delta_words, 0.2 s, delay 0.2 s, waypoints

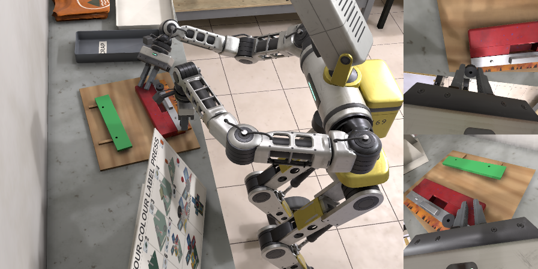R -131 1265 1271, -38 58 -72, -89 0 46, 14. L 7 1249 1095, 0 100 0, -9 0 100, 27. Base. Camera 1314, 4 77 64, 100 -5 0

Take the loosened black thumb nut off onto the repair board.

R right 1 up 18 away 5 tipaway 14 cw 17 tipright 11 L right 23 down 14 near 37 cw 23 close 8 B500500500
